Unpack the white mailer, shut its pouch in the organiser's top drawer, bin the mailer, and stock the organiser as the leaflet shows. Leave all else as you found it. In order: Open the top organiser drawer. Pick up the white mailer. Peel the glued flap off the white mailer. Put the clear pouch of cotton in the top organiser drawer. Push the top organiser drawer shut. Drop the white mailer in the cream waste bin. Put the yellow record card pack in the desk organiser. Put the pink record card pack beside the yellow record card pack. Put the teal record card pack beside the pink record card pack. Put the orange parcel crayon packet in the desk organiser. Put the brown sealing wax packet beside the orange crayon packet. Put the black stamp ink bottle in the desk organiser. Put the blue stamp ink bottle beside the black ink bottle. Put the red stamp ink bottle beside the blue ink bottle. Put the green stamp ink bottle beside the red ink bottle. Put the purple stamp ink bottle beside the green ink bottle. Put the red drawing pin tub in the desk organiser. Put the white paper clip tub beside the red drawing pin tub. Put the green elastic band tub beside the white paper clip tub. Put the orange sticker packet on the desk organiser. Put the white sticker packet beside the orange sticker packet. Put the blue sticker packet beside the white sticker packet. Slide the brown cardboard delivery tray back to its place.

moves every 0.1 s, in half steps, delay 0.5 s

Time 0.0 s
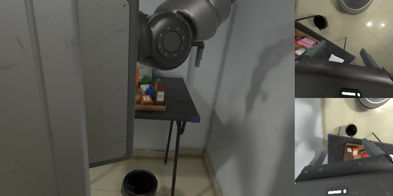C524 R539554450500600500407500462110e575468403 L425548427500600500407500462110e390450376

hold
R500496500 L500496500
R500484500e500484500 L500484500e500484500
R500468500e500468500 L500468500e500468500
R498452499e500454500 L498452499e500454500
R499444497e499448497 L499444497e500450496
R498442499e498448496 L500442500e500448496
R500448500e498452499 L500450500e501452498
R500456500e500456500 L500456500e499456502
R500458500e500456500 L500458500e499456502
R500456500e500454500 L500456500e500454500
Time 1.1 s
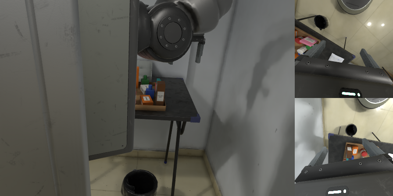C524 R539549450500600500407500462110e575463402 L425543428500600500407500462110e390445376

R500454500e500454500 L498456499e500454500
R498454499e500454500 L499454497e500454500
R498454499e500456500 L498454499e499454502
R500462500e502460504 L500462500e500458504
R500478500e502472504 L500478500e498470506
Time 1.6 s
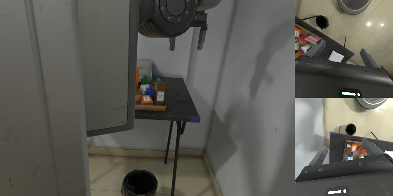C524 R539536450500600500407500462110e575451402 L425530428500600500407500462110e390433376

hold
hold
R500498500
hold
hold
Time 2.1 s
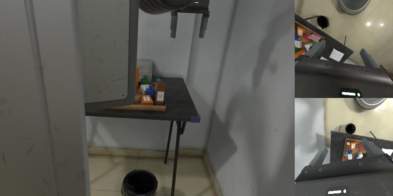C524 R539525450500600500407500462110e575440402 L425519427500600500407500462110e390422376

hold
R500500500
R502502501501498503500
R502506501501496506500
R504510500505494508500
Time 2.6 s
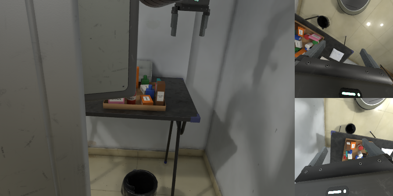C524 R539524450500600500407500462110e575438403 L425519427500600500407500462110e390421376

R504514500505492510500e525524483
R503518502506490513500e529528481
R501522506506488516500e534538481
R497528508510484518500e539552480
R492532509512482522500e538562482
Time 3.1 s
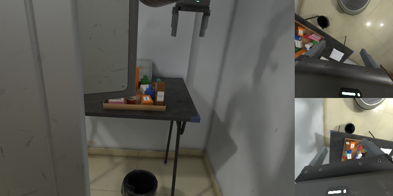C524 R539525450498600501408498461110e576439402 L425518427500600500407500462110e390421376

R484538511514478523500
R472540513515476524500
R459544516519472526500
R444544521520468527500e526596500
R430544524523464527500e517602511
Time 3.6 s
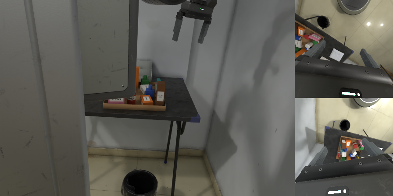C524 R540531452484599506414489451110e584448398 L425518427500600500407500462110e390421376

R412540529527460529500e505604522
R392536530529456528500
R375526531535454527500e482602543
R359516530539452525500e468592558
R347504527541450524500e454578568
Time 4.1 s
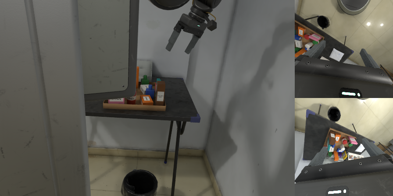C524 R530541455461591513431481430110e592468395 L425518427500600500407500462110e390421376

R334494521544446521500e441570576
R323484512546442520500e425560587
R325480501545442515500e413544591
R330484488544440509500e405526591
R343490475543436504500e395506592
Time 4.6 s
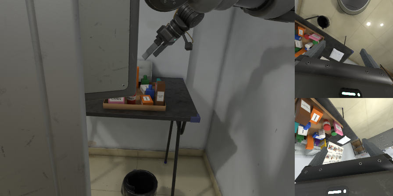C524 R502548463436575516467492406110e590493404 L425519427500600500407500462110e390421377

R357500463540434497500e388488589
R376508456538432489500e381466585
R396518454538432482500e380452575
R416520460538432477500e376436567
R439522470536436473500e380424553
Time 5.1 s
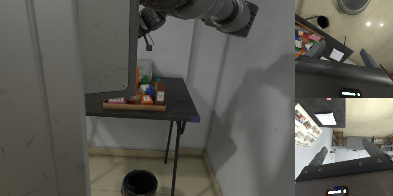C524 R460545463421561505515527405110e570507426 L425518428500600500407500462110e390421376

R455516481537436472500e382408543
R474514493537442472500e391406525
R488506507536446471500e402404515
R500500519534452470500e407406504
R508490529534456470500e415406495
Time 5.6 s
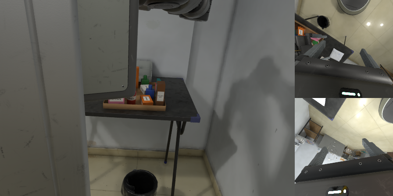C524 R433548453433573483566547442110e541498445 L425518427500600500407500462110e390421376

R513486535534462470500e420410487
R518478538530466472500e428420482
R521472542527470472500e436424478
R522470540525476476500e449434476
R521468537521480478500e456442476
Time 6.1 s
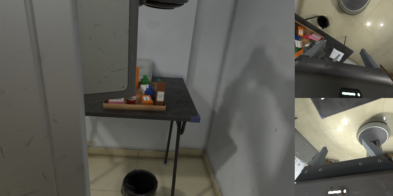C524 R428550454463591483593537494110e515476452 L425518427500600500407500462110e390421376

R519470534518486483500e466454478
R515474529514488485500e470462480
R511480519510492488500
R507486512507496493500
hold
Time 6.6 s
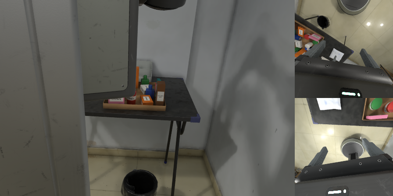C524 R433545464487599499596512525110e499456447 L425518427500600500407500462110e390421376

hold
hold
hold
Le488508507
Le480514513
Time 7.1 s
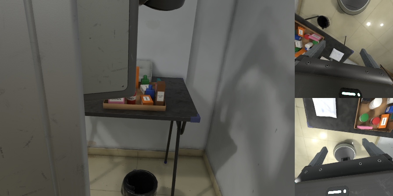C524 R436539469497600508594500533110e492448443 L425518427500600500407500462110e390421376

hold
hold
hold
hold
B501500500
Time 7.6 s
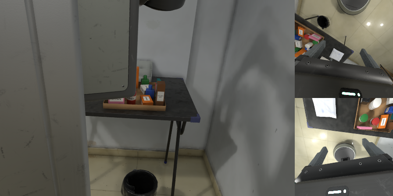C524 R436539469497600508594500533110e492448443 L425518427500600500407500462110e389421377

B508500501
B521500502
B535500503
R496506509 B547500503
B555500504
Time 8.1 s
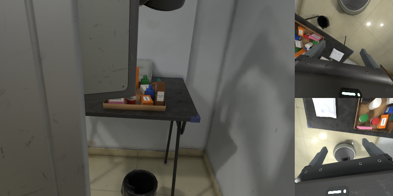C524 R436539469497600508594500533110e492448443 L425518427500600500407500462110e387423378

B560500505
B562500506
B560500505
B554500504
B546500504
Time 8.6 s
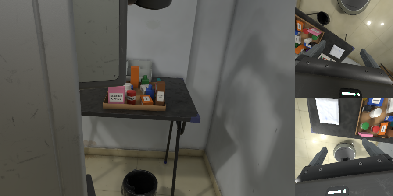C524 R429539483497600509594500534110e487448455 L419518441500600500408500461110e382422390

B534500503
B520500502
B509500499
B511500489
B522500474
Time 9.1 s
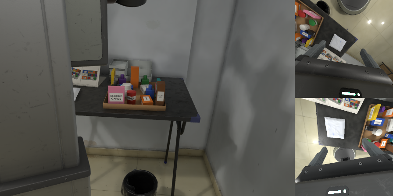C524 R414540512497600508594500535110e473448484 L404519470500600500408500460110e369423417

R501502506 B537499459
R501512517 B548498449
L501508517 B556497441
R504504505 B561497437
B562497436
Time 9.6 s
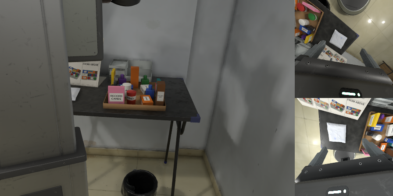C524 R413538519497600509594500534110e468448494 L402518477500600501408500461110e365423427

B559497438
B552497443
R500500500 B542498454
L499498497 B531499467
B518499482
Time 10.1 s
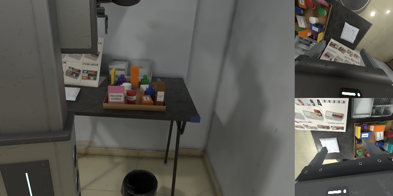C524 R435540548499600509599500515110e484448509 L417519509500600500402500480110e370423462

R494492491
L494496491
hold
hold
R502504504
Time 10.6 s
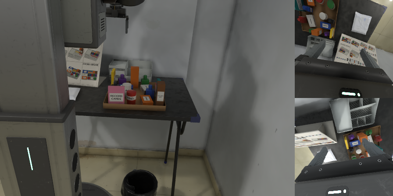C524 R459540567500600508600500498110e501448521 L434519531500600499400500497110e380423496

hold
hold
hold
R499520497500500500497 L501520491500498500500
R504546498 L506542487498494499500
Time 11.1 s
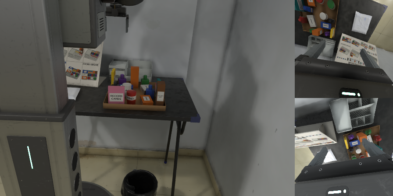C524 R458539566500600509600500498110e502448521 L433518531500600500400500497110e381423498

R506578499500500500492 L510554488494476494500
R506594502500500500494 L511550490490456489500
R503604499 L510554485485438486500
R499606497 L511564479485428483500
R499604497 L515576476485424483500
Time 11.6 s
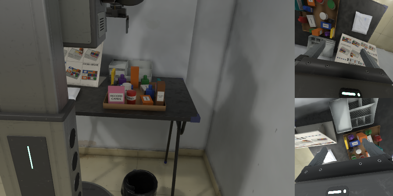C524 R458542566500600509600500498108e502449522 L434521530500600500400500497110e381423498

R501600498e487564516 L518584476483424482500
R502584501e485554512 L520590477483424482500
R500564500e495550508 L520592477483422482500
R498534499e500534504 L517592478483422482500
Re502514501 L516590479483424482500
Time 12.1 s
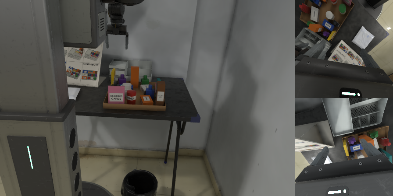C524 R459565565500600508600500498101e502463527 L437535526512599493412508453110e375434510

R500500500 L514588483485426483500
L511584486486432484500
L509592489490454489500e497594515
L507602490494474494500e506592509
L505610492e514590504
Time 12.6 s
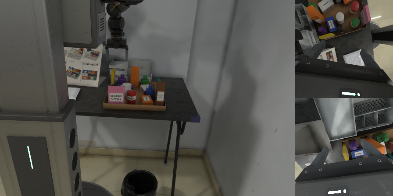C524 R460582565500600509600500498101e500477530 L441558521532595493461507408110e366457522

L503612492
L502596497
L500574500
R498500499 L500542500
hold
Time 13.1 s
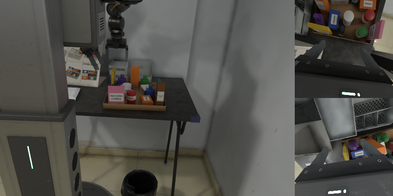C524 R460582566500600509600500498101e500477530 L444581518542591501502500400110e363481527

hold
hold
hold
L504514500
L509532501
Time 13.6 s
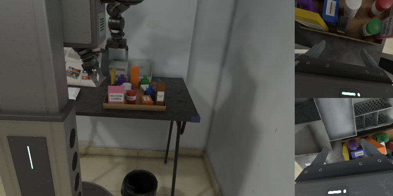C524 R460582566500600509600500498101e500477530 L444599517542591501502500400110e365499527

L514548500
L515552503e512550489
L515550503e504558486
L513542501
L514528500
L517516499
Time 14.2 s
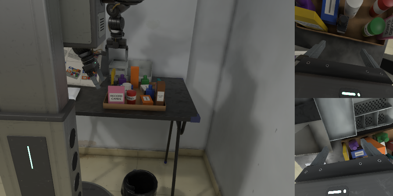C524 R460582565500600509600500498101e500477530 L445603517542591501501500400110e366502526

L519506500
L519502500
L520500499
L522498500e512514493
L533498500498500499500e514524490
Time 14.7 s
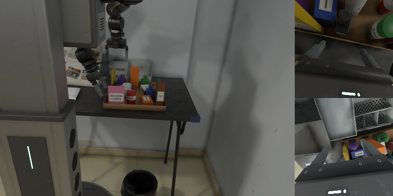C524 R459582565500600509600500498101e500477530 L449613518542591501501500400110e369513523

L542498501
L549500501
L552498500e539514484
L550498499e535522482
L552498498e538520482
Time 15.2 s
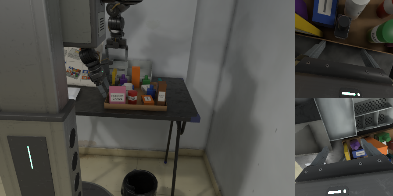C524 R459581565500600509600500498101e500477530 L454614518542591501502500400110e373515522

L550500499
L549498501
L548498500e539512480
L540498500e530518479
L526498500e517516485
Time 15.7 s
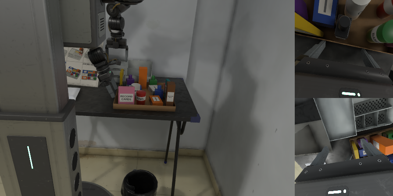C524 R460582565500600509600500498101e500477530 L465614518542591500502499400110e381519519

hold
L504500500
hold
hold
L482486498
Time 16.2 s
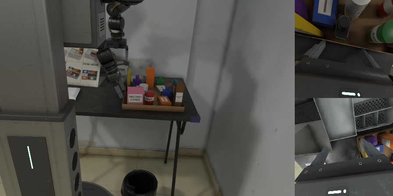C524 R460581565500600509600500498101e500477530 L475614518542591500502499400110e390522514

L459474497500498500496
L431470500499490502500
L418470497495478504495
L407476497490460508500
L403482495487444513495
L396488492484432514500
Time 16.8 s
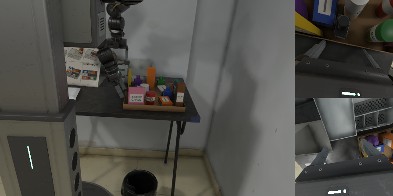C524 R460582565500600509600500498101e500477530 L474612518542591500502499400110e390523514

L392488490483428515495
L388490489483426515500
L388490489482426517495
L388492489482426517500
R500504500 L388490489484426518495e457474511
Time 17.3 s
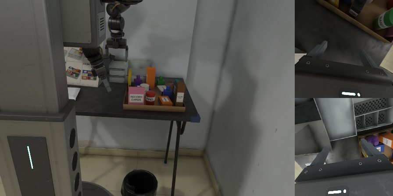C524 R459582565500600509600500498101e500477530 L453606517536593506532494405100e372520520

R500520500 L389490488484428518500e464444519
R500538500 L390490486482428517495e467428522
R500552500 L396490488483432515500e461446513
R499556502e493552503 L409492489486440515495e459458509
R496554502e493552503 L426492490488452511500e463474502
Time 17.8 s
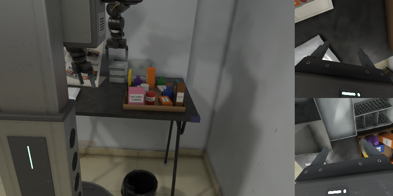C524 R460582565500600509600500498101e500477530 L425603515519598510582490444085e356521522

R497548501500502500495 L445494493490464508495e469484499
R500530500 L470496495494480506500
L488500497498492503495
R499500502500500500495
L501500498500500500495
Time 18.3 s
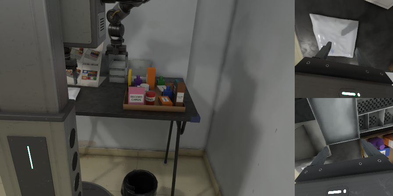C524 R459592566500600509600500498101e499484530 L401601512503600503600497497075e346509525

R500498500500500500495
L500500500500500500495
hold
R500498496 L500500500500500500495
R499498476
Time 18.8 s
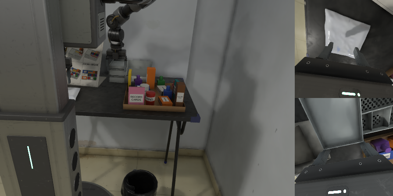C524 R459597566500600508600500497093e498490530 L395601511500600500600500510060e342507525

R497500453e527506496 L500500500500500500495
R498500437e538514493
R498498432 L501498498500500500495
R500500431
R497500431 L500500500500500500495
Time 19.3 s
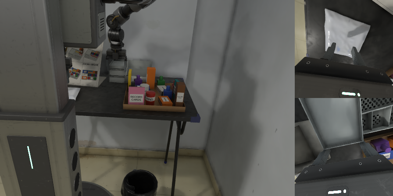C524 R459597565500600508600500497093e498490530 L395601511500600500600500510050e342507525

R497500431
R497498431 L500500500500500500495
R497498434
R497500441
R499500461
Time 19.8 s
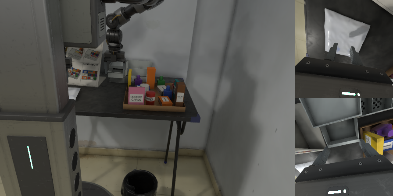C524 R459597550501600509600500497093e505492529 L395600511500600500600500510035e342507525

hold
hold
hold
R500500500500498500511 L500518500
L499536502
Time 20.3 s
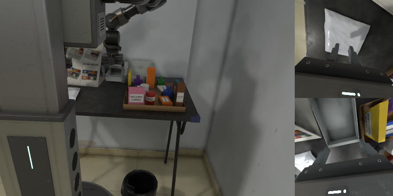C524 R458597535501600509600500496093e508493529 L395600511500600500600500510030e342507525

L499550502
L499550502
L499548502
R500496500 L501542503500500500470
R500476500e499476502 L501526503
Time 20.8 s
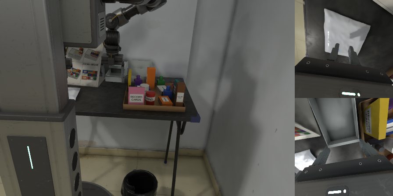C524 R458597534500600509600500497093e508493528 L395603511500600500600500510030e342507525

R500454500
R500442500 L498502499
R497446498
R478462490500500504500
R456476479497498512483
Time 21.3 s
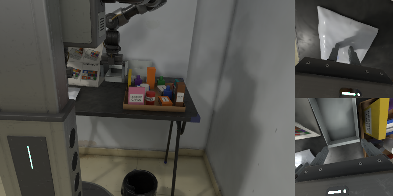C524 R458597534500600508600500497104e508493528 L395614512500600499600500510027e342516522

R441490474495494526500
R436498470494492534468 L498500499
R428504468495492542500e544538488 L498486499
R421506463493492543460 L496470500501500498500
R415508462493490543460 L493466500502500494500
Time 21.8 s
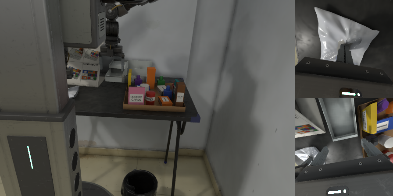C524 R456585533498600509600502497104e508484528 L395614512500600500600500510002e342517522

R412512460493490543460 L489468498501500487500
R416516460493492543469 L489474498501500477500
R424522463493492543477 L487478499502500471500
R432536468496492536500 L487484499502500471500
R439552473497494527500e491582480 L489486498502500478500
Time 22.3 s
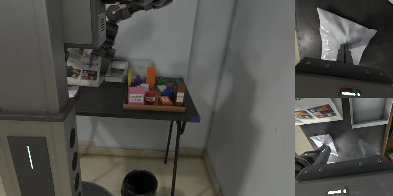C524 R439585525468595503595532503080e515490527 L395611512501600500600499510002e341515522

R455562478497498515500e478568486 L493492500501500487500
R475562486
R492540495
L503500499
R501502498
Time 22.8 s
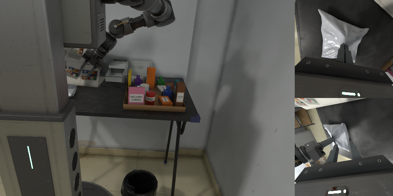C524 R420591516440580495579560507035e520510522 L392605511520598502597480510002e323514518

hold
hold
R488510500 L500494500
R479522499 L500488500
R471528498 L500484500
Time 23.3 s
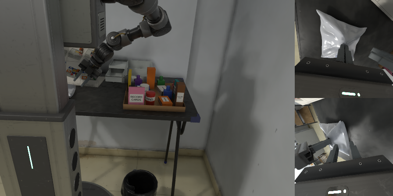C524 R415601514436577494577564507035e516521520 L391605511524597502597476509002e318514516

R475524498 L498486499
R484514499 L500490500
hold
hold
R500500500
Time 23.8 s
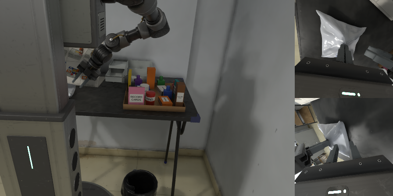C524 R413604513436577494577564507035e514522520 L391603511524597502597476510002e318513516

hold
hold
R489512498
R481522497
R474530495
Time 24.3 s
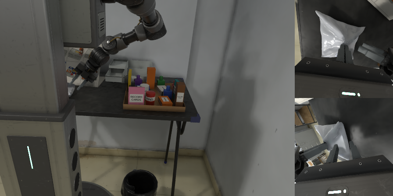C524 R410606513436577494577564507035e511525520 L391602511524597502597476509002e318512516

R475526498
R485518497
hold
hold
R500498500502500501465
hold
